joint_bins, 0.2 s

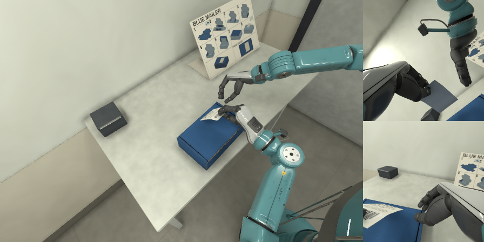R joints 70 38 -75 90 47 -44 81, 610 -107 142, 9 57 -82, 99 -16 0, 15, tips 16 29 124, 21 59 126, 4 59 126. L joints 41 9 -72 99 -58 -75 81, 542 -15 192, 87 1 -49, -49 0 -87, 0, tips 15 -38 124, 22 -49 125, 4 -50 126. Torso joints 360. Base. Camera 351 306 675, 47 -34 -82, -69 -72 -10

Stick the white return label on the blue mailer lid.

128 128 128 128 128 128 128 12 128 131 128 128 124 128 128 125 128 128 128 128 128 128 128 128 0 128 128 128 128 128 128 128 128 128 128 128 128 128
